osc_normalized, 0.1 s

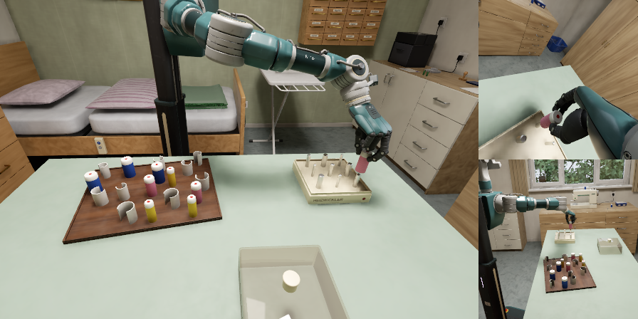R 685 -357 151, 0 0 -100, 75 -67 1, 21, tips 15 28 124, 23 65 126, 6 64 125, -10 42 56, -22 42 51. Base. Camera 473 -997 487, -19 82 -54, 97 24 3

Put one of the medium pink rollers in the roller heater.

[0.000, 0.002, -0.028, 0.000, 0.000, 0.000, 0.88, 0.000, 0.000, 0.000, 0.000, 0.000, 0.000, 0.000, 0.000, 0.000, 0.000, 0.000, 0.000, 0.000, 0.000, 0.000, 0.000, 0.000, 0.000]
